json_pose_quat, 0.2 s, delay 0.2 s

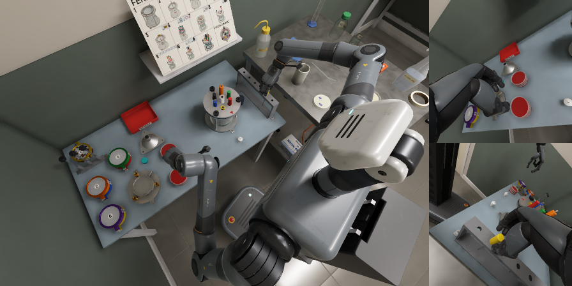R 411 -482 156, 1 0 -100, 8 100 1, 32, tips 17 23 124, 26 72 124, 6 71 125, -13 40 66. L 475 131 245, 1 1 -100, -100 -3 -1, 37, tips 17 -20 124, 26 -73 125, 6 -73 125, -13 -40 66. Base. Camera 180 229 1043, 27 -30 -92, -77 -64 -2
{"right": {"position": [0.411, -0.482, 0.156], "rotation": [0.004, 0.042, 0.999, 0.003], "gripper": 0.032, "thumb": [0.017, 0.023, 0.124], "index": [0.026, 0.072, 0.124], "middle": [0.006, 0.071, 0.125], "ring": [-0.013, 0.040, 0.066]}, "left": {"position": [0.475, 0.131, 0.245], "rotation": [0.007, -0.718, 0.696, 0.002], "gripper": 0.037, "thumb": [0.017, -0.020, 0.124], "index": [0.026, -0.073, 0.125], "middle": [0.006, -0.073, 0.125], "ring": [-0.013, -0.040, 0.066]}, "base": [0.000, 0.000, 0.000]}

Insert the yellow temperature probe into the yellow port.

{"right": {"position": [0.412, -0.482, 0.155], "rotation": [0.005, 0.042, 0.999, 0.002], "gripper": 0.026, "thumb": [0.017, 0.028, 0.124], "index": [0.026, 0.069, 0.124], "middle": [0.006, 0.067, 0.125]}, "left": {"position": [0.475, 0.131, 0.244], "index": [0.026, -0.074, 0.125], "ring": [-0.013, -0.040, 0.067]}}
